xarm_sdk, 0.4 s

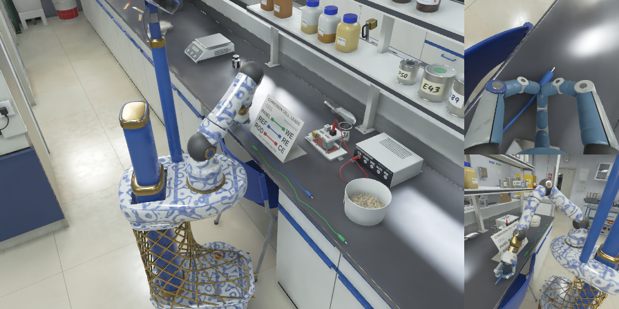R 238 525 844, -9 58 -81, 80 52 28, 3, tips 0 -12 132, 7 4 130, -7 5 133. Base. Camera 118 -1221 2022, 3 78 -62, 100 -8 -5
arm.set_servo_cartesian([238.0, 525.4, 844.0, 160.7, -30.5, 133.2])
arm.set_gripper_position(19)
arm.move_thumb(0.0, -11.9, 131.9)
arm.move_index(7.5, 3.9, 129.7)
arm.move_middle(-6.8, 5.2, 132.6)
base.move(0.0, 0.0, 0.0)

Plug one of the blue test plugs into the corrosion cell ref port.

arm.set_servo_cartesian([237.4, 525.7, 875.1, 160.7, -30.5, 133.2])
arm.set_gripper_position(0)
arm.move_thumb(0.0, -5.6, 129.0)
arm.move_index(3.2, 1.7, 127.7)
arm.move_middle(1.2, -0.7, 126.7)
